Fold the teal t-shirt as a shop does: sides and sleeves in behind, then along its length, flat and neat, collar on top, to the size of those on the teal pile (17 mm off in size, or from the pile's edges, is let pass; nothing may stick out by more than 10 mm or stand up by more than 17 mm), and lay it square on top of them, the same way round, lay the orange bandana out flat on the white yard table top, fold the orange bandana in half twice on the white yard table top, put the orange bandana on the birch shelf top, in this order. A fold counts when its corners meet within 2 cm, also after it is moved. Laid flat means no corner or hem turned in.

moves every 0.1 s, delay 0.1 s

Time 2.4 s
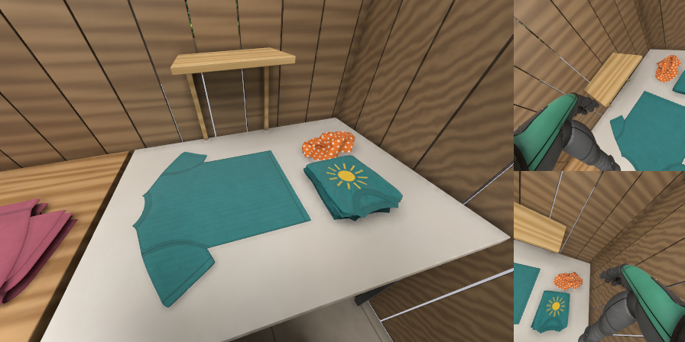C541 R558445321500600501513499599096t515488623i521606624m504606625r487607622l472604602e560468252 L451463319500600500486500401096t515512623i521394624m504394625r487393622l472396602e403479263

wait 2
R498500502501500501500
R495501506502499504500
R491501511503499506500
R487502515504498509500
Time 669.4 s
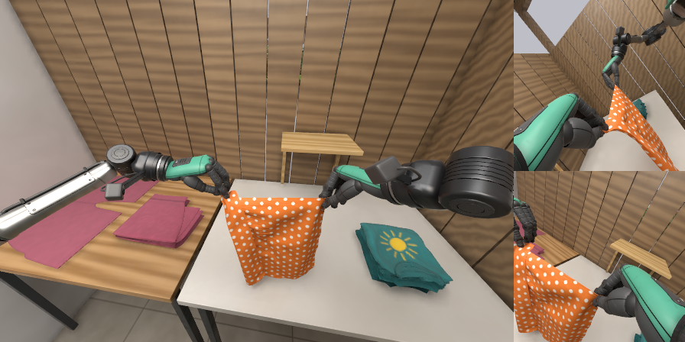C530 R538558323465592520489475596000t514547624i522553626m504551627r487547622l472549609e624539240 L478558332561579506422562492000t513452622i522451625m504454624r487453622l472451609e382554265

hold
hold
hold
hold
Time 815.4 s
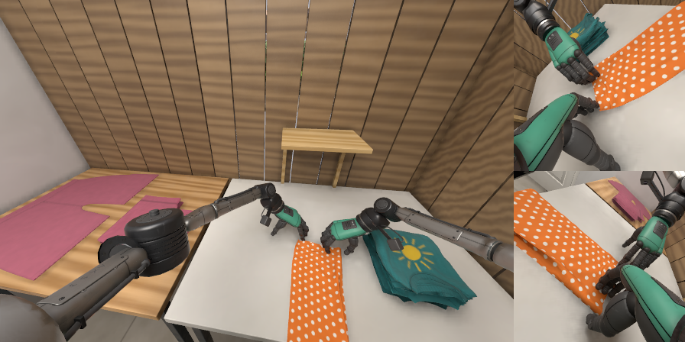C531 R569632342502600500402502518044t515517624i521577625m504576625r488577622l472578609e606554265 L528632358497600506401497514096t515511624i521396625m504396625r487395622l473398603e453562300

R506500499m500501500
R506501499
R505501499
R505500499m500500501
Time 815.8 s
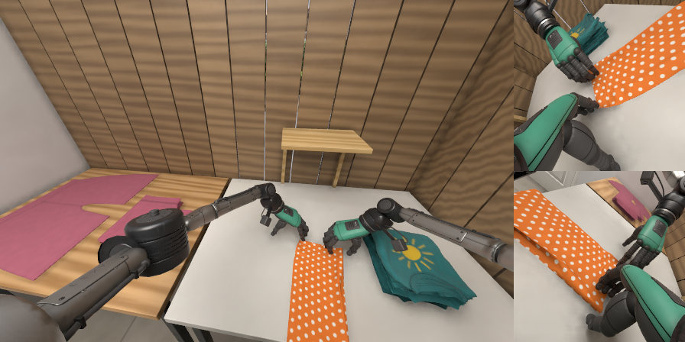C531 R571632341502600500402502518045t515517624i521577625m504577625r488577622l472578609e607554264 L528632358497600506401497514096t515511624i521396625m504396625r487395622l473398603e453562300

R504500499m500499501
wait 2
Rm500499500
Rm500499500
hold
R501500500
R501498500m500499500 L500499501
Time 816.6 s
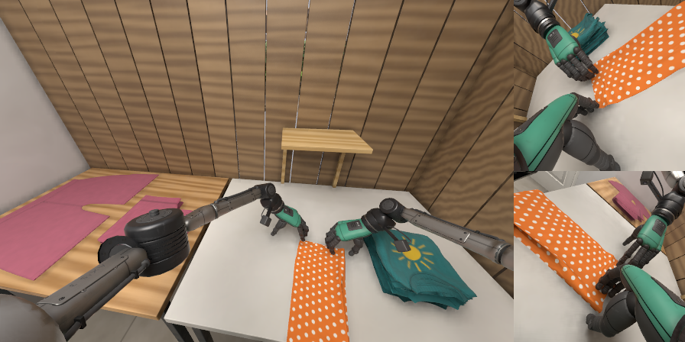C531 R572631341502600500402502518044t515517624i521577625m504577626r488577622l472578609e607554264 L528632358497600506401497514096t515511624i521396625m504396625r487395622l473398603e453562300

R500495500 L500498502m501500500
R499492501e502493501 L501496504m501500500
R499491502 L501494504
R500492503 L501493504m499500500
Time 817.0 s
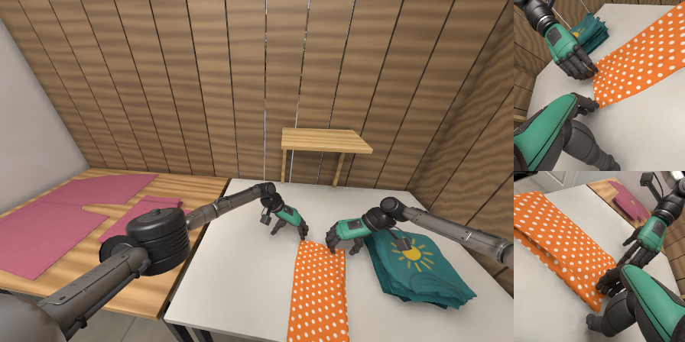C531 R572630341502600500402502518044t515517624i521577625m504576626r488577622l472578609e608552264 L528631358497600506401496515096t515511624i521396625m505395625r487395622l473398603e454561300

R500493505 L501493504m499500500
R499493507 L502493505
R499495509 L502493505
R499496510 L503494504
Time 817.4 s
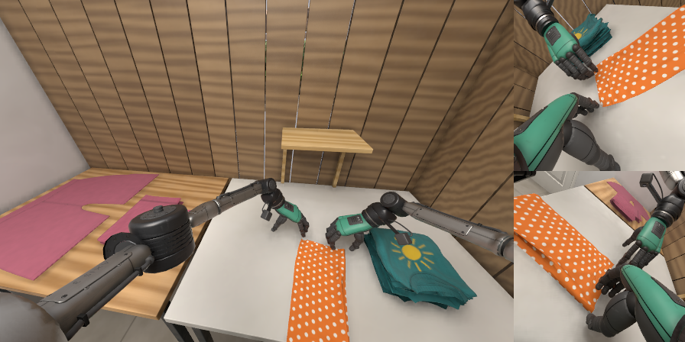C531 R572627343502600500402502518044t515517624i521577625m504576626r488577622l472578609e607551265 L528628360497600506401496515096t515511624i521396625m504395625r487395622l473398603e456560301

R500497511 L503495503
R499498509 L503496502
R500499505 L501497502
R500500502
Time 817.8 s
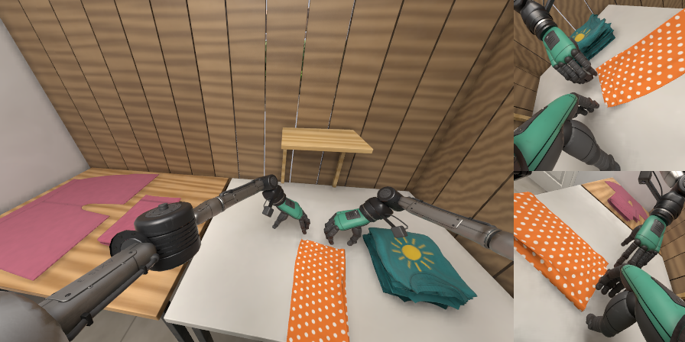C531 R572626347502600500402502518044t515517624i521577625m504576626r488577622l472578609e604551268 L529626361497600506401496515096t515511624i521396625m504395625r487395622l473398603e459558301

hold
hold
hold
R499500498 L498499497500501500500
R499500496500501500500 L497499495
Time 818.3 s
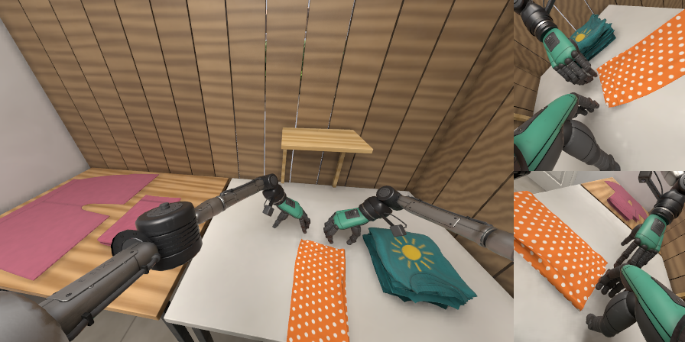C531 R572626347502600500402502518044t515517624i521577625m504576626r488577622l472578609e603551269 L529626362497600506401496515096t515511624i521396625m504395625r487395622l473398603e459558301

R498500493500503500500 L494499491500503500500
R497500491500504500500 L492498489500504500500
R497500489500504500500 L491498486500505500500
R497501488500505500500 L491499484500505500500e477500502
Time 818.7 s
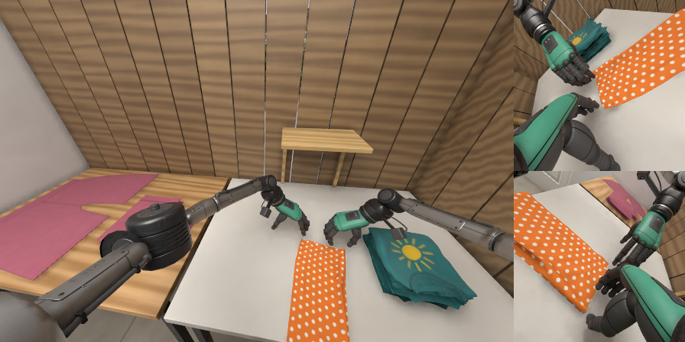C531 R571626345502600500402502522044t515517624i521577625m504576626r488577622l472578609e606551266 L527625359497600506402496518096t515511624i521396625m504395625r487395622l473398603e453559301

R497502488500505500500 L491500484499506500500
R497502488500505500500 L491499485499506500500
R497502488500505500500 L492500484499506500500
R497503487500506500500 L493502483500506500500
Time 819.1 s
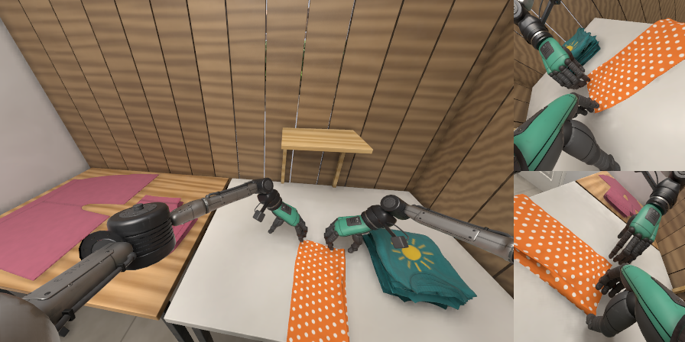C531 R570627341502600500404502528044t515517624i521577625m504576626r488577622l472578609e610550261 L524625353497600506403496526096t515511624i521396625m504395625r487395622l473398603e445560302

R497505487500506501500 L493506483500507500500
R497506489500505501500e507497491 L493509484500508500500
R498507493500504500500 L496510489499507500500
R499507496500503500500 L497511494499505500500
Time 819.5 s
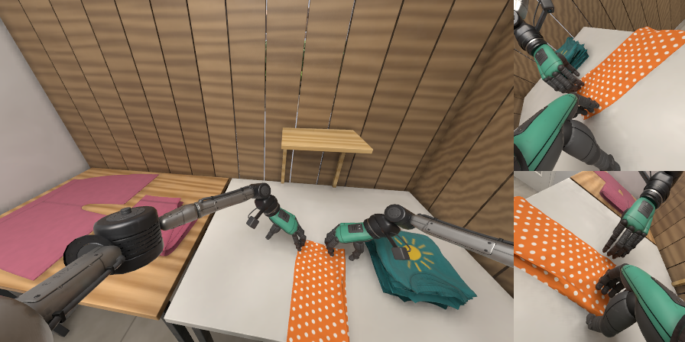C531 R569629336501600499407502536044t515517624i521577625m504576626r488577622l472578609e614549257 L521627346498600507406496535096t515511624i521396625m504395625r487395622l473398603e439562301

R500507498 L499509498
R500506499 L500508499500501500500
hold
Rm500501500
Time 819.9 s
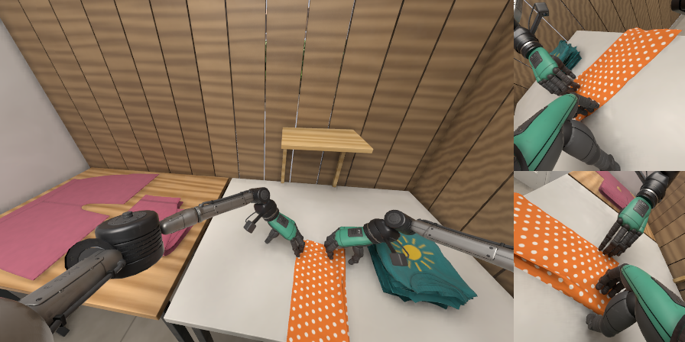C531 R568631334501600499408501538044t515517624i521577625m504576625r488577622l472578609e614550256 L521631344498600506408496539096t515511624i521396625m504396625r487395622l473398603e440563300

L501502499
L502501499
L503501498
Rm500502500 L504501498
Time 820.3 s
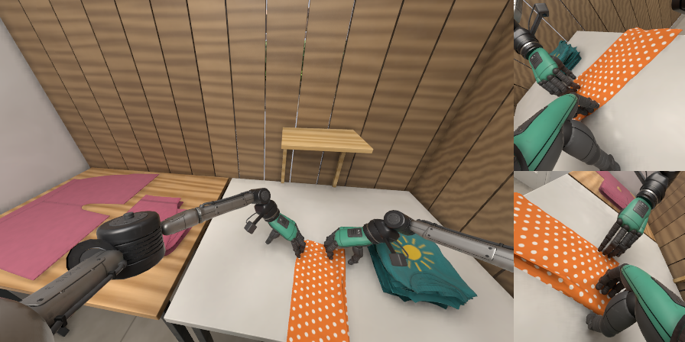C531 R568631335501600500408501538044t515517624i521577625m504576625r488577622l472578609e614550256 L521631344499600506408497539096t515511624i521396625m504396625r487395622l473398603e440564300

L504501498m501499500
L504501498
L503501498
hold
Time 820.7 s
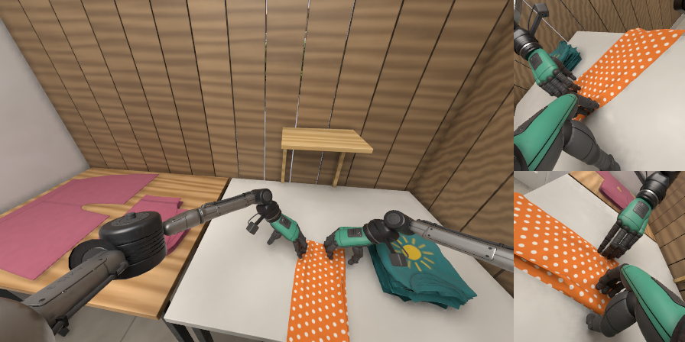C531 R568631335501600499408501538044t515517624i521577625m504577625r488577622l472578609e614550256 L523631344499600506408497539096t515511624i521396625m504396625r487395622l473398603e441564300

L501499499
L501497499
Rm500501501 L502496499
L503495499
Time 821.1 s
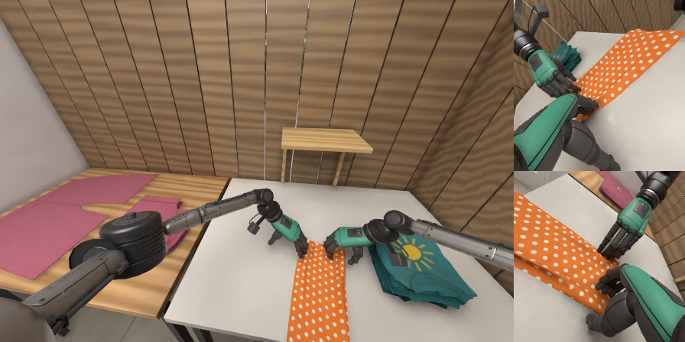C531 R568631334501600499408501538044t515517624i521577625m504577625r488577622l472578609e614550256 L523631343499600506408496539096t515511624i521396625m505395625r487395622l473398603e441564300

L504497499m499500500
L505499498
L505503498
L504505498
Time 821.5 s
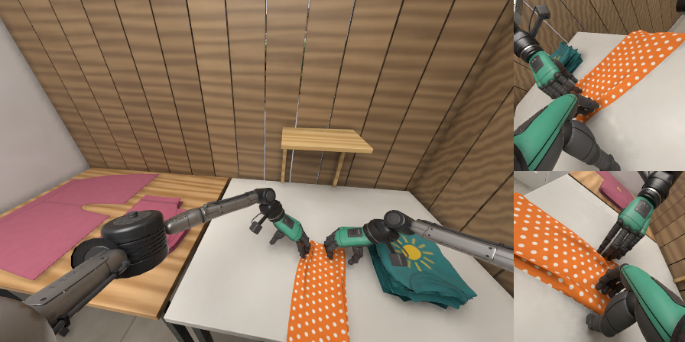C531 R568631335501600500408501538044t515517624i521577625m504576625r488577622l472578609e614550256 L525630342498600506408496539096t515511624i521396625m504395625r487395622l473398603e442563300

R500500500 L503506499
L502505499
hold
R501500500
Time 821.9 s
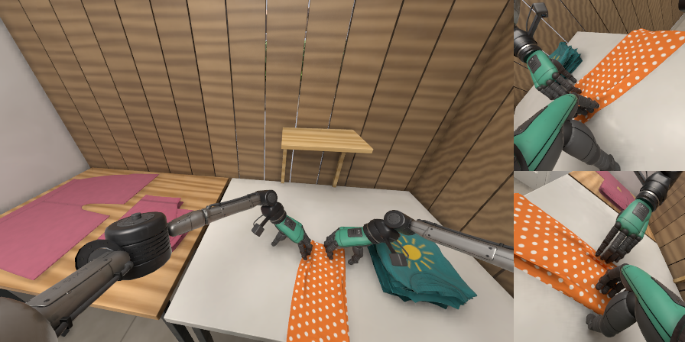C531 R569631335501600500408501538044t515517624i521577625m504577626r488577622l472578609e614550256 L526631342499600506408497539096t515511624i521396625m504396625r487395622l473398603e444564300

R502500500
R503500499 Lm501499501
R504500499
R504500498m500499499 Li501501500
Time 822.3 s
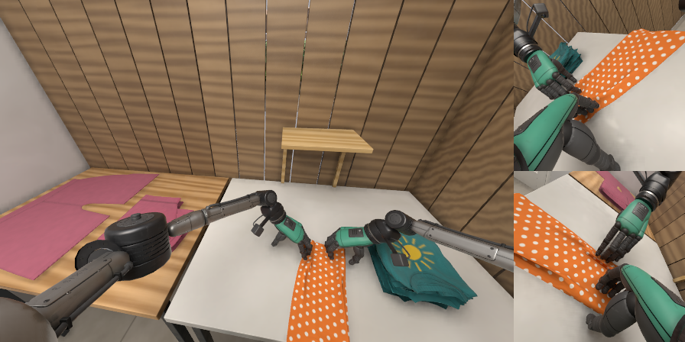C531 R569631334501600500408501538045t515517624i521577625m504578626r488577622l472578609e615550256 L526631342500600506408497539096t515511624i521396625m504396625r487395622l473398603e444564300

R504500498 Lm500498500
R504500498
R505500499
R505500499 Li500499500
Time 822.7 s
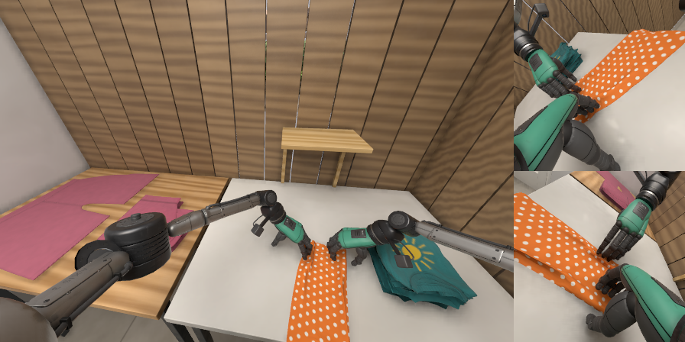C531 R571631333501600499407502538044t515517624i521577625m504576625r488577622l472578609e615550255 L526631342500600506408497539096t515511624i521396625m504396625r487395622l473398603e443564300

R504500499
R503500499
hold
hold
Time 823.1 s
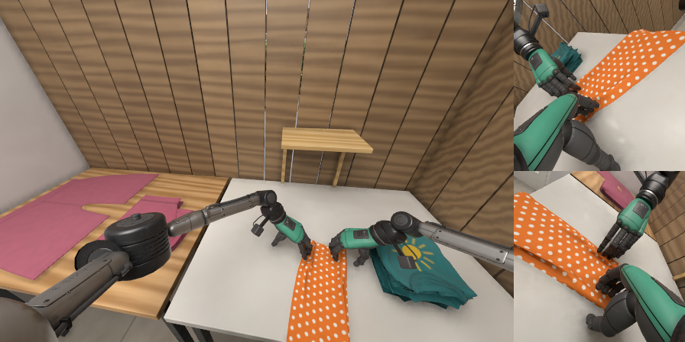C531 R572631333501600499408502538044t515517624i521577625m504576625r488577622l472578609e616550254 L526631342500600506408497539096t515511624i521396625m504396625r487395622l473398603e443564300

R500499500 Li499501500
hold
Lm501499501
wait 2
R499498501
R498496502
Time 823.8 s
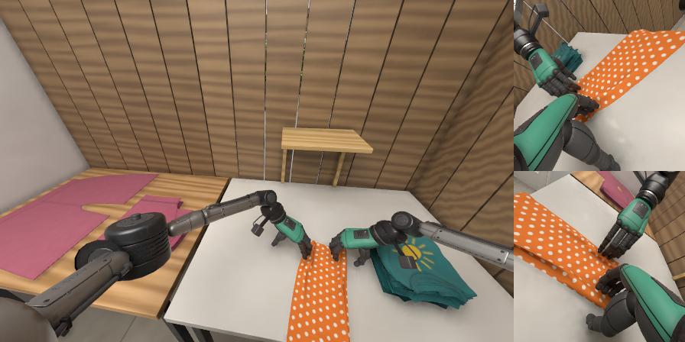C531 R572631333501600499408502538044t515517624i521577625m504576625r488577622l472578609e616550254 L526631342500600506408498539096t515511624i521396625m504396626r487395622l473398603e444564300

R497496503
R496497503 Li501500500
R494498503
R493499503 Lm500499500
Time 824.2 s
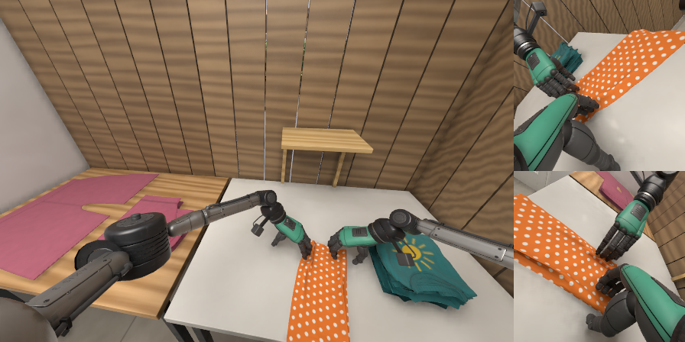C531 R571630334501600499408502538044t515517624i521577625m504576625r488577622l472578609e615549255 L526631342500600506408498539096t515511624i521396625m504396626r487395622l473398603e443564300

R493500503
R494502503
R495504503
R497505501
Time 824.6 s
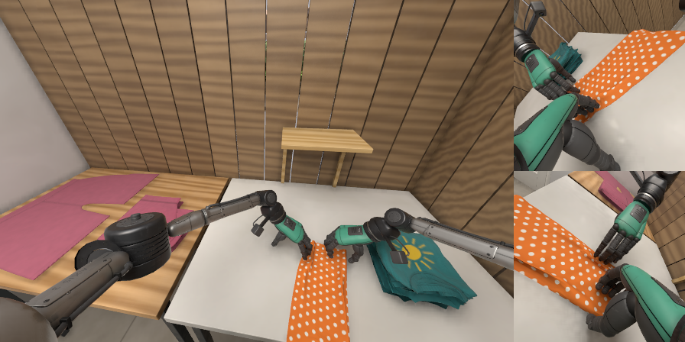C531 R568630335502600499408502538044t515517624i521577625m504576625r488577622l472578609e615550256 L526631342500600506408498539096t515511624i521396625m504395625r487395622l473398603e443564300

R499505500
hold
R501501500
R502501499
